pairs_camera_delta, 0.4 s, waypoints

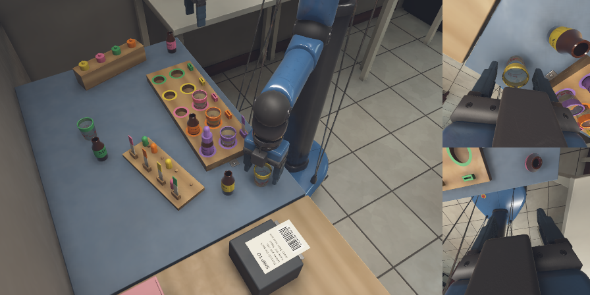R -86 -437 1197, 0 64 77, -49 -67 55, 75. L 104 61 912, 0 63 77, -86 -40 33, 68. Base. Camera 792, 0 -63 -77

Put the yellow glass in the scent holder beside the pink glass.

R: position x=+0 y=+0 z=+0 | L: position x=+0 y=+6 z=+7 rotation rx=+0.0 ry=-0.1 rz=+0.1 | base forward=+0 left=+0 turn_left=+0.0
